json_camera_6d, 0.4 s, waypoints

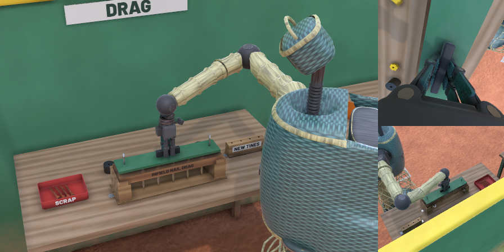R -92 111 2146, 1 87 50, 36 46 -81, 18. Camera 2116, 0 -86 -51
{"arm": {"position": [-0.092, 0.111, 2.146], "rotation": [0.932, -0.190, 0.310, 0.363, 0.464, -0.808], "gripper": 0.018}}

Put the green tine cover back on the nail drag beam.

{"arm": {"position": [-0.092, 0.112, 2.145], "rotation": [0.931, -0.191, 0.311, 0.365, 0.463, -0.808], "gripper": 0.042}}
